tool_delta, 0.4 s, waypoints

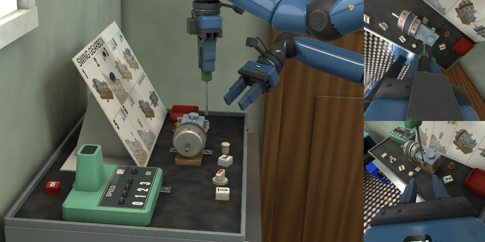R 148 496 1479, -64 55 -54, -65 0 76, 42. L 66 385 1419, 3 100 -3, -24 4 97, 30. Base. Camera 596, 1 35 94, 100 -2 0

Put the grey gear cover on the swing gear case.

R500501500500500500500 L500499504501498398470 B500500500
